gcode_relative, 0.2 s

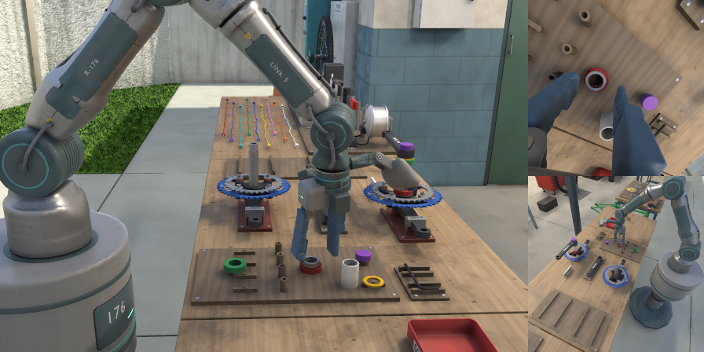R 554 134 44, -1 13 -99, 81 58 7, 57. Base. Camera 680 -838 513, -24 92 -32, 97 26 0

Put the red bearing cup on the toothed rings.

G91 G1 X-10.2 Y0.6 Z-5.7 A-3.3 B-2.6 C1.0 S56.6
